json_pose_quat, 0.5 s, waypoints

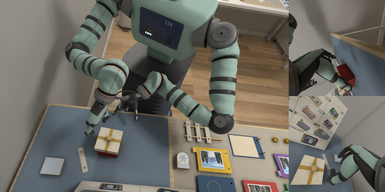R 529 16 966, 1 3 -100, 99 -12 0, 26, tips 13 13 91, 13 66 92, 6 36 62. L 390 35 861, 75 24 -62, -31 95 0, 61, tips 13 10 103, 13 -89 104, 6 -37 62. Base. Camera 719 220 1528, -56 -20 -80, -49 86 13
{"right": {"position": [0.529, 0.016, 0.966], "rotation": [0.009, -0.748, -0.663, -0.012], "gripper": 0.026, "thumb": [0.013, 0.013, 0.091], "index": [0.013, 0.066, 0.092], "middle": [0.006, 0.036, 0.062]}, "left": {"position": [0.390, 0.035, 0.861], "rotation": [0.432, -0.141, 0.888, 0.068], "gripper": 0.061, "thumb": [0.013, 0.010, 0.103], "index": [0.013, -0.089, 0.104], "middle": [0.006, -0.037, 0.062]}, "base": [0.000, 0.000, 0.000]}

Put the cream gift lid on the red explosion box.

{"done": true}
